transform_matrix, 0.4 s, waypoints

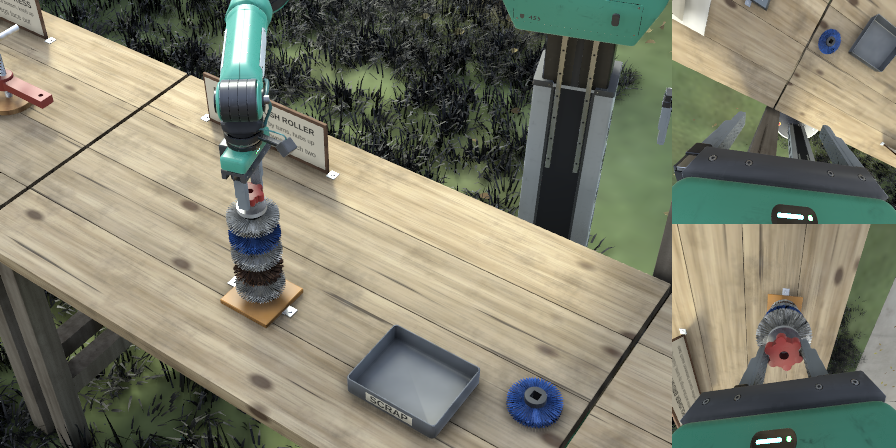R 582 -493 279, 0 0 -100, 100 -3 0, 48. L 475 250 486, 0 0 -100, 0 -100 0, 110. Camera 1862 149 1518, -69 -26 -68, -32 95 -3
right matrix: 0.034 0.999 0.001 0.582 0.999 -0.034 0.001 -0.493 0.001 0.001 -1.000 0.279; gripper: 0.048
left matrix: 1.000 0.000 -0.002 0.475 0.000 -1.000 0.000 0.250 -0.002 0.000 -1.000 0.486; gripper: 0.110

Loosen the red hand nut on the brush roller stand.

right matrix: -0.775 0.632 -0.002 0.582 0.632 0.775 -0.007 -0.494 -0.003 -0.007 -1.000 0.278; gripper: 0.038
left matrix: 1.000 0.000 -0.001 0.475 0.000 -1.000 0.000 0.249 -0.001 0.000 -1.000 0.486
